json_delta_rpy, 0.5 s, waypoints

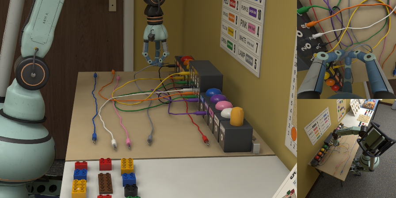R 445 -64 870, 6 -2 -100, -40 91 -4, 7, tips 0 -14 146, 8 9 143, -5 8 142. Base. Camera -372 -1710 1292, 41 86 -29, 90 -43 1

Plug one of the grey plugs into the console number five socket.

{"arm": {"position": {"x": -13.2, "y": -139.9, "z": -8.6}, "rotation": {"roll": 1.2, "pitch": -0.7, "yaw": -24.5}, "grip": 0.17, "thumb": {"thumb_x": 0.0, "thumb_y": 28.8, "thumb_z": -18.9}, "index": {"index_x": -27.5, "index_y": -20.1, "index_z": -25.8}, "middle": {"middle_x": 23.0, "middle_y": -19.0, "middle_z": -23.0}}}
